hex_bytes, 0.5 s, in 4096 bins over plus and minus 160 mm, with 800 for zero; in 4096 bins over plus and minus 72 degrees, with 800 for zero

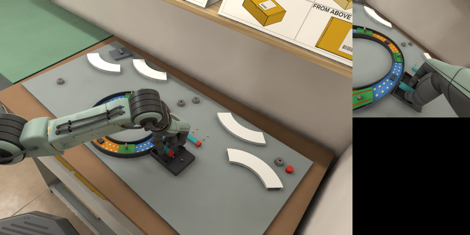R 0 686 534, -10 99 -10, 67 14 73, 4, tips 19 40 149, 21 73 150, 8 53 83, -13 50 74. Base. Camera 1510, 4 72 69, 100 -5 0

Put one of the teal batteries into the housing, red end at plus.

80181E8D980080983BFFF800800800800800800800800800800800800800800800
